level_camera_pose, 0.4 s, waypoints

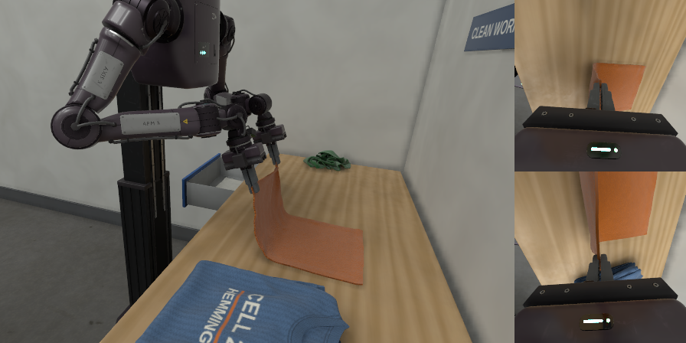R 15 362 812, 35 93 -11, 89 -36 -27, 3. L 92 362 1067, 34 93 -11, 90 -36 -26, 3. Base. Camera 1372, 2 36 93, 100 -7 0
R504590453535593489589464473003 L523590517534593489590464474003 B500500500

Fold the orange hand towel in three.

R493601456526596492592473472001 L512601520526596492592473473000
